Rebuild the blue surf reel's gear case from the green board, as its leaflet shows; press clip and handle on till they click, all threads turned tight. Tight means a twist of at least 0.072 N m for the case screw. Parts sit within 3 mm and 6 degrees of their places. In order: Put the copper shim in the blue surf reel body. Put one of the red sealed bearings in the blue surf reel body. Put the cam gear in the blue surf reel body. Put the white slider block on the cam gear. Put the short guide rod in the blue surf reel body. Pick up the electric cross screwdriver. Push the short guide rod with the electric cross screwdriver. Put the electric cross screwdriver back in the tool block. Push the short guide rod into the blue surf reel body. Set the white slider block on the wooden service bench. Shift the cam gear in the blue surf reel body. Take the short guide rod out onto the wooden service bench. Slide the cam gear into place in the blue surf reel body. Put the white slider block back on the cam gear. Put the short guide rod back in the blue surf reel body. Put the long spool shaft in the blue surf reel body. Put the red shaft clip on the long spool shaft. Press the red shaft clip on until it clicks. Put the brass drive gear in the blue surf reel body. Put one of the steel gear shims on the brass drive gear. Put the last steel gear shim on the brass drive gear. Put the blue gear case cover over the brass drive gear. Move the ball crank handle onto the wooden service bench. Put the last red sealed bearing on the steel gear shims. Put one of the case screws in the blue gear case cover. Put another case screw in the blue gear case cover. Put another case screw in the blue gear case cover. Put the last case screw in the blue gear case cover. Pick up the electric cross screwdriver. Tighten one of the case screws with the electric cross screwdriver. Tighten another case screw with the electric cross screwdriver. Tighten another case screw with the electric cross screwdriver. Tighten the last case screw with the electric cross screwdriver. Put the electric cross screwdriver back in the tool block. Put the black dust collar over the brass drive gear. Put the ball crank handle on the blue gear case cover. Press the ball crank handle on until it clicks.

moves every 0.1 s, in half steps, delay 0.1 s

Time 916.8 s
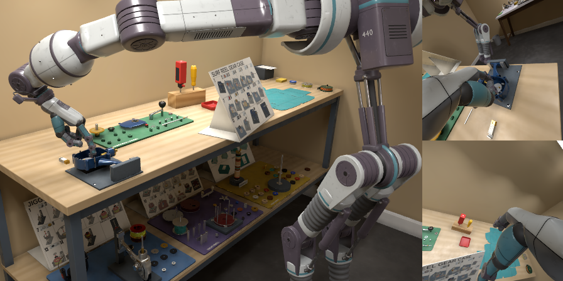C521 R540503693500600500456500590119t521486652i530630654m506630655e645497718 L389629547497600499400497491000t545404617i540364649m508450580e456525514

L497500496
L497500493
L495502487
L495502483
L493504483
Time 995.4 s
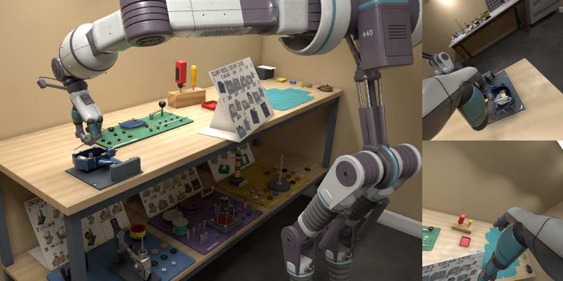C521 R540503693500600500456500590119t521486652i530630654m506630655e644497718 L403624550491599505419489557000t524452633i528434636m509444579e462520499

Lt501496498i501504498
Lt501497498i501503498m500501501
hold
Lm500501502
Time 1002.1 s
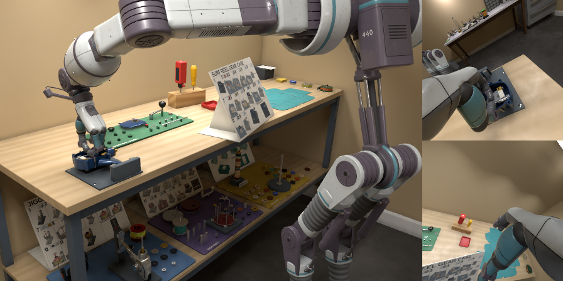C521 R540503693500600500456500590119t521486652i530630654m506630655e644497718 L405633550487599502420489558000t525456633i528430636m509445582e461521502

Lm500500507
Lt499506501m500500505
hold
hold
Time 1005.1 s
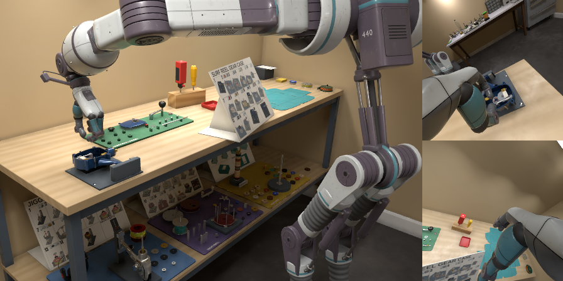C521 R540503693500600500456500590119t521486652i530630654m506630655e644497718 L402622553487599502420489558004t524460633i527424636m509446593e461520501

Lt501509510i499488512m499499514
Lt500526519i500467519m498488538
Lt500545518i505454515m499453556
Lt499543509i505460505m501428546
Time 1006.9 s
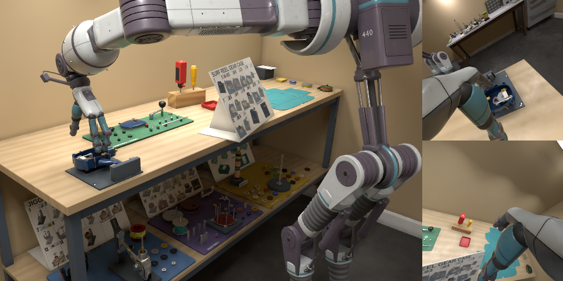C521 R540503693500600500456500590119t521486652i530630654m506630655e644497718 L403622553487599502420489558119t521514652i534371654m509370654e461519501

hold
hold
Re500500500 Le499492504
hold
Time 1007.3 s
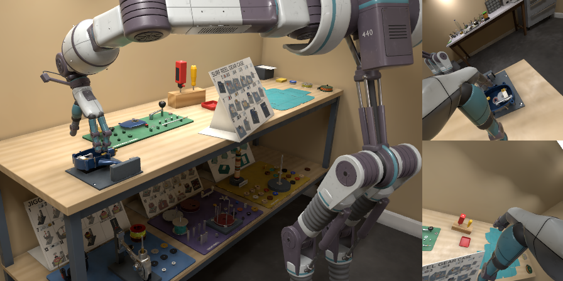C521 R540503693500600500456500590119t521486652i530630654m506630655e644497718 L403622553487599502420489558119t521514652i534371654m509370654e461518501

hold
Re500500500 Le499490504
L500498500
hold
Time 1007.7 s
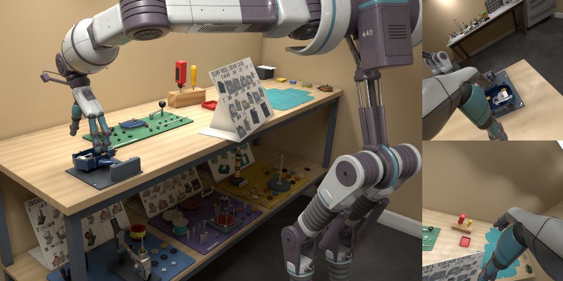C521 R540503693500600500456500590119t521486652i530630654m506630655e644497718 L402622553487599502420489558119t521514652i534371654m509370654e460517502

Le497492507
hold
L500500500
Re500500500 Le499488504
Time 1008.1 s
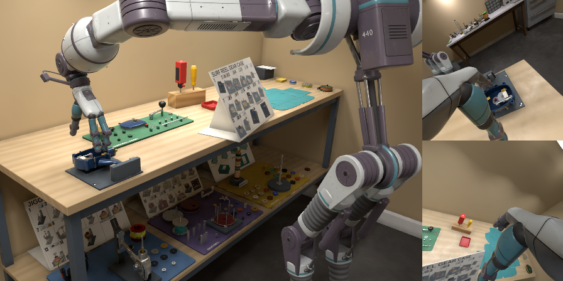C521 R540503693500600500456500590119t521486652i530630654m506630655e644497718 L403622553488599502420489558119t521514652i534371654m509370654e460515503

hold
Le497490507
hold
Le497490507
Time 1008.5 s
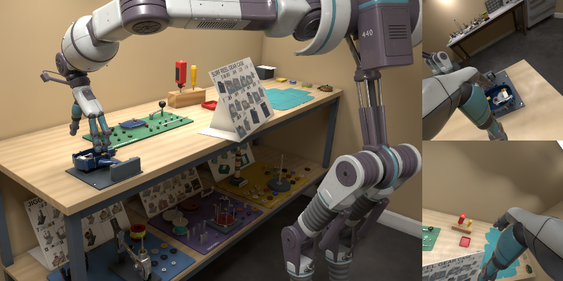C521 R540503693500600500456500590119t521486652i530630654m506630655e644497718 L403622553487599502419489558119t521514652i534371654m509370654e460513504

hold
L500500500e498484509
Le498484509
L500500500
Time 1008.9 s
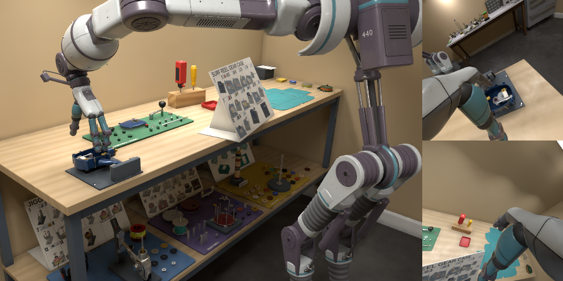C521 R540503693500600500456500590119t521486652i530630654m506630655e644497718 L403622553487599502419489558119t521514652i534371654m509370654e459511505

Le498484509
hold
L500500500e496480513
Le497478515
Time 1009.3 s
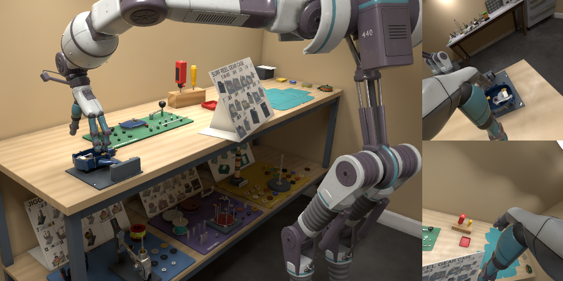C521 R540503693500600500456500590119t521486652i530630654m506630655e644497718 L402622553487599502419489558119t521514652i534371654m509370654e459508507

hold
Le496484513
Le496472519
L500500500e496472521
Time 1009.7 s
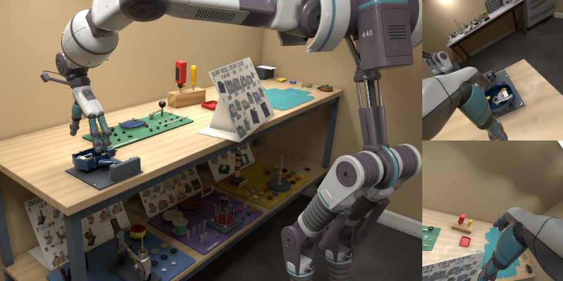C521 R540503693500600500456500590119t521486652i530630654m506630655e644497718 L402622553487599502419489558119t521514652i534371654m509370654e458504510

Le496476521
L500500502e495474525
L500500502500502500500e497468527
Le496468531
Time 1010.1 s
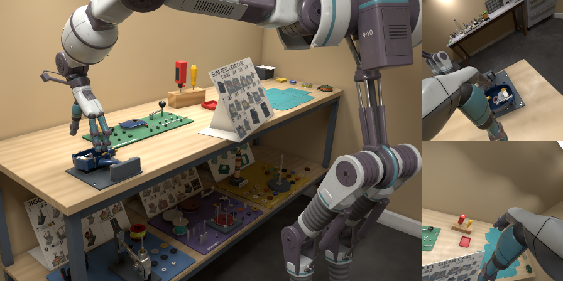C521 R540503693500600500456500590119t521486652i530630654m506630655e644497718 L403622553487599502419489558119t521514652i534371654m509370654e457499514

Le496468533
Le497468535
Le497468537
L500500500e497470539
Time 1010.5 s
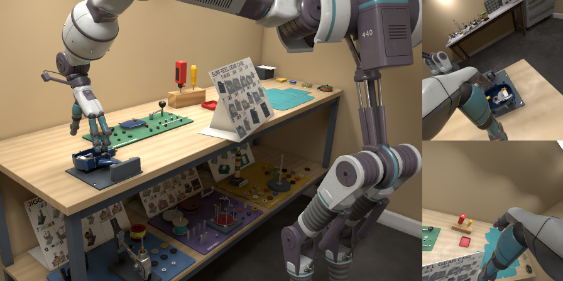C521 R540503693500600500456500590119t521486652i530630654m506630655e644497718 L402622553487599502420488559119t521514652i534371654m509370654e456490524

Le498470543
Le497472547
L500500502e498474545
Le498476545
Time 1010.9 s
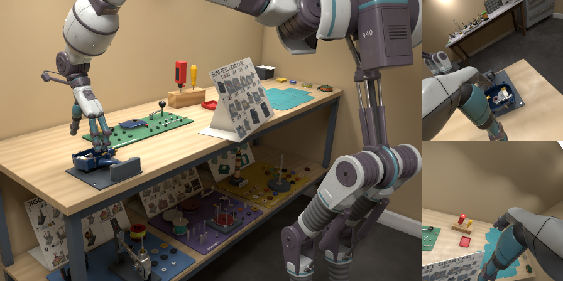C521 R540503693500600500456500590119t521486652i530630654m506630655e644497718 L403622552487599502420489558119t521514652i534371654m509370654e455485531

Le500478545
Le501480547
Le501482549
Le501488535
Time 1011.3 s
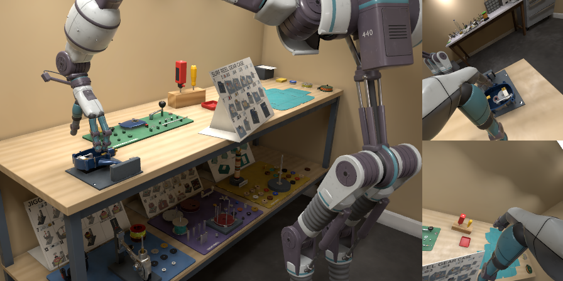C521 R540503693500600500456500590119t521486652i530630654m506630655e644497718 L402622553487599502420488558119t521514652i534371654m509370654e455481541

L500498502
hold
hold
hold
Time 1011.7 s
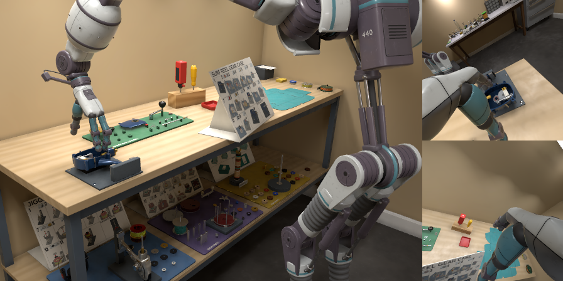C521 R540503693500600500456500590119t521486652i530630654m506630655e644497718 L403622553487599502420489558119t521514652i534371654m509370654e455479545

hold
L504494499500486500500t500498500i500502500m500502500
L506488497500470498500t500495501i500506500m500506500
L509484496502466498500t500492501i500508500m500509500
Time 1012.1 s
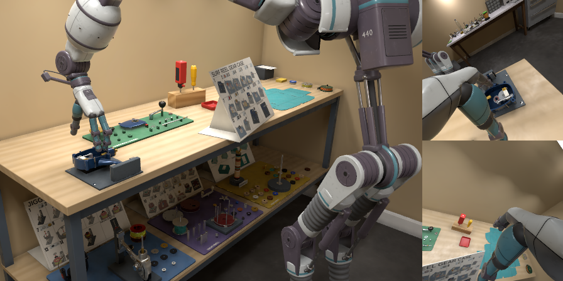C521 R540503693500600500456500590119t521486652i530630654m506630655e644497718 L403621553487599501417489555119t521514652i534372654m509370654e455479545

L511482494502470498500t500490501i500509499m500511500e504490491
L513474495500468498500t500489500i500509499m500511500e508482490
L517470495500464498500t500489500i500510500m500511500e509482482
L520468496502462498500t500489500i500510500m500511500e510480478
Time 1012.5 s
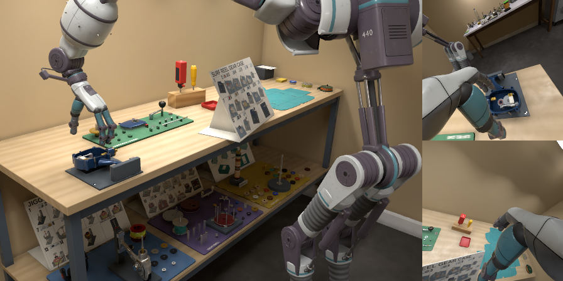C521 R540503692500600500456500590119t521486652i530630654m506630655e644497718 L405617552488599498406490533099t521502653i533384654m509383654e456477542

L520468496502464498500t500489500i500510500m500511500
L522468498502464498500t500489500i500511500m500511500
L524470497502464498500t500489500i500511500m500511500
L518472499502470498500t500489500i500511500m500511500
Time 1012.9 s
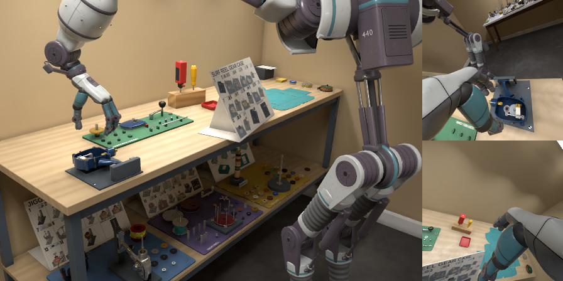C521 R540503693500600500456500590119t521486652i530630654m506630655e645497718 L410610551490599496401490506072t521489653i533397654m509396654e459471538

L516478501500478498500t500490500i500511500m500512500
L515482501500480498500t500491500i500511500m500512500
L515480503502480498500t500491500i500511500m500511500
L519476504502476498500t500491500i500511500m500511500
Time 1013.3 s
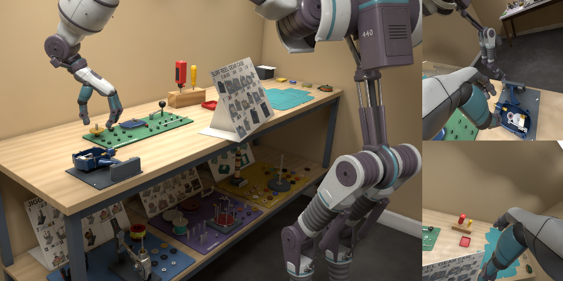C521 R540503693500600500456500590119t521486652i530630654m506630655e645497718 L414605551492599494401491486046t521477653i533411655m509411654e462466535

L522472506502470498500t500491500i500505500m500505500
L522474506502472500500t500490500i500505500m500505500
L519480504502478500500t500500499i500501500m500501500
L518482507502480498500t500497499i500505499m500504499
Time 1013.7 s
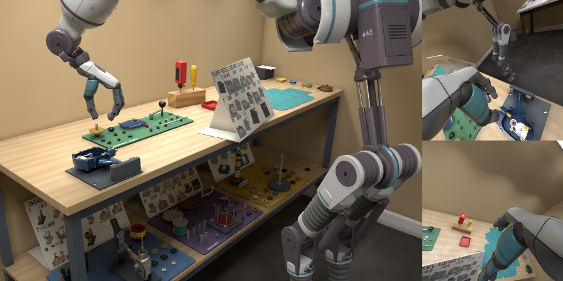C521 R540503693500600500456500590119t521486652i530630654m506630655e644497718 L418599552494600493406492467026t521466653i533420655m509420654e466460533

L518482509500480498500t500500501i500502500m500502500
L522478510500474498500t500497501
L527474513502470500500t500497501e524466495
L525474514502472500500t500497499i500501500m500501500e524468495
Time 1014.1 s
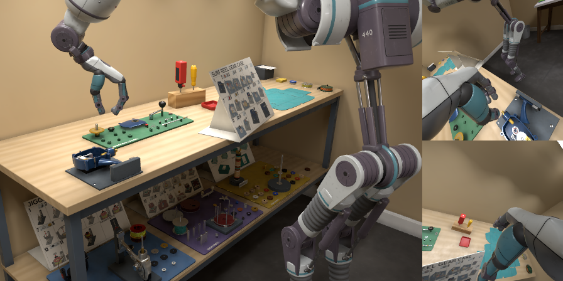C521 R540503693500600500456500590119t521486652i530630654m506630655e644497718 L422595554496600492413493451021t521465653i533423654m509423654e469455531

L523480514502478500500t500493498i500503499m500503499e519474494
L519482515502480500500t500498500i500499500m500500501e517478493
L519484515502478500500i500499500m500499500e517478495
L526480517502474498500t500502501
